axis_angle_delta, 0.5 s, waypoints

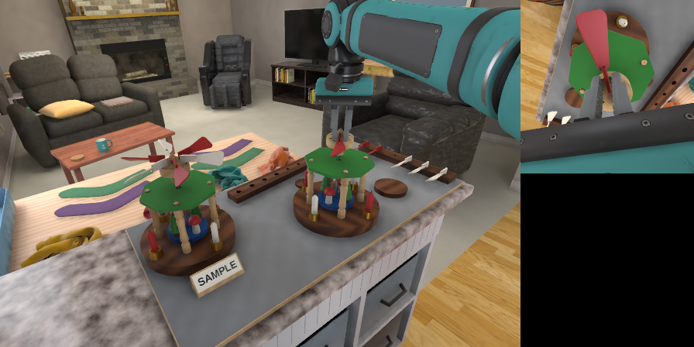R 502 -295 1101, 0 0 -100, 86 51 -1, 14. Camera 177 256 1350, 64 -60 -48, -70 -71 -5

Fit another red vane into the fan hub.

position: 1.2 -5.7 4.0; rotation: 0.00 0.00 -1.00 5.9; gripper: 1.7
